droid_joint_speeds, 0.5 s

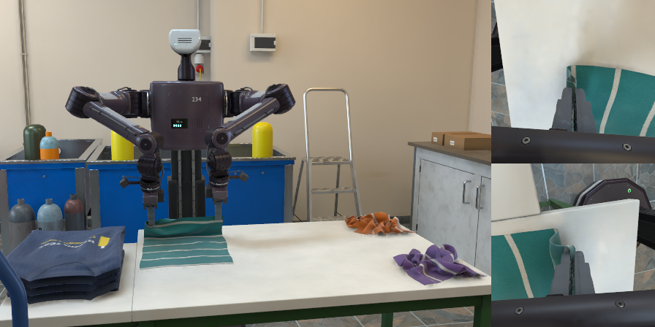R joints 96 31 -120 101 -68 13 68, 404 -144 868, -23 0 -97, -97 0 23, 3. L joints 98 21 -119 94 -67 18 72, 422 85 882, -23 0 -97, 97 0 -23, 3. Torso joints 756. Base. Camera 2176 -100 1349, -97 16 -16, 16 99 0

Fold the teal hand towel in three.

[-0.11, -0.25, -0.06, -0.53, -0.09, 0.36, -0.29, 0.96, -0.14, -0.31, -0.14, -0.71, -0.10, 0.43, -0.40, 0.96, 0.000, 0.000, 0.000, 0.000]
